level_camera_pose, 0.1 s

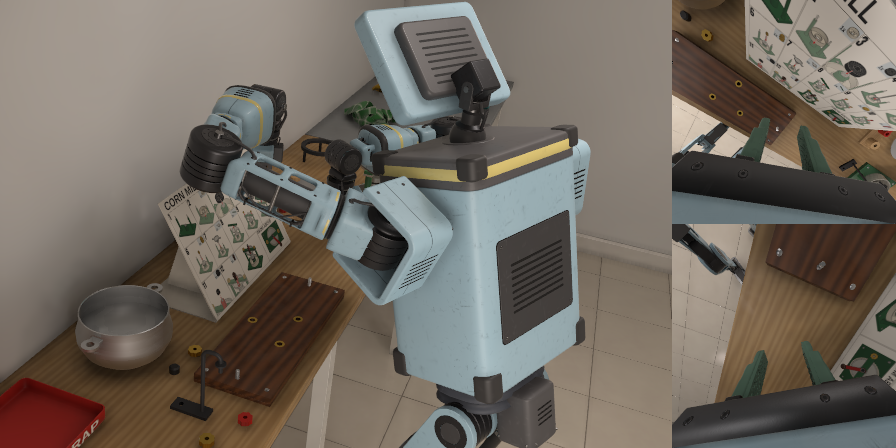R 90 907 1664, 0 100 0, -97 0 -25, 48. L -98 742 1533, -1 100 1, -4 -1 100, 39. Base. Camera 1020, 5 47 88, 99 -10 0
R522727666500600500403500475048 L476685633499600501496499600039 B500500500

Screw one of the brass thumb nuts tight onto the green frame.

R523727666500600500403500475048 L476686634499600501496499600039 B488526521
